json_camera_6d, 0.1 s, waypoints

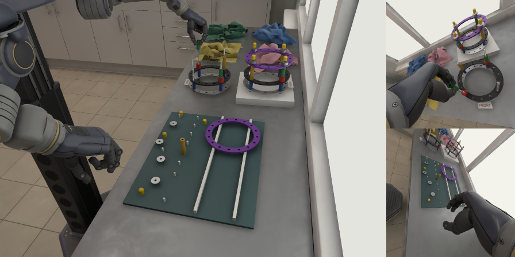R -194 86 590, 5 79 61, 75 -43 50, 33, tips 14 23 125, 24 71 125, 6 71 126, -10 40 66, -21 39 59. L 21 -364 1221, 5 83 56, -99 12 -9, 5, tips 15 -37 124, 23 -56 125, 6 -56 125, -10 -43 56, -22 -42 51. Base. Camera 641, -4 -79 -62
{"right": {"position": [-0.194, 0.086, 0.590], "rotation": [-0.658, -0.436, 0.614, 0.752, -0.432, 0.499], "gripper": 0.033, "thumb": [0.014, 0.023, 0.125], "index": [0.024, 0.071, 0.125], "middle": [0.006, 0.071, 0.126], "ring": [-0.010, 0.040, 0.066], "little": [-0.021, 0.039, 0.059]}, "left": {"position": [0.021, -0.364, 1.221], "rotation": [0.145, 0.547, -0.824, -0.988, 0.124, -0.091], "gripper": 0.005, "thumb": [0.015, -0.037, 0.124], "index": [0.023, -0.056, 0.125], "middle": [0.006, -0.056, 0.125], "ring": [-0.010, -0.043, 0.056], "little": [-0.022, -0.042, 0.051]}, "base": [0.000, 0.000, 0.000]}

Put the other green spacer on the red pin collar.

{"right": {"position": [-0.194, 0.086, 0.590], "rotation": [-0.663, -0.438, 0.608, 0.747, -0.439, 0.499], "gripper": 0.033, "thumb": [0.014, 0.023, 0.125], "index": [0.024, 0.071, 0.125], "middle": [0.006, 0.071, 0.126], "ring": [-0.010, 0.041, 0.065], "little": [-0.021, 0.039, 0.059]}, "left": {"position": [0.021, -0.361, 1.224], "rotation": [0.144, 0.549, -0.823, -0.988, 0.124, -0.090], "gripper": 0.000, "thumb": [0.016, -0.045, 0.122], "index": [0.022, -0.050, 0.123], "middle": [0.006, -0.052, 0.123], "ring": [-0.010, -0.043, 0.055], "little": [-0.021, -0.041, 0.052]}, "base": [0.000, 0.000, 0.000]}
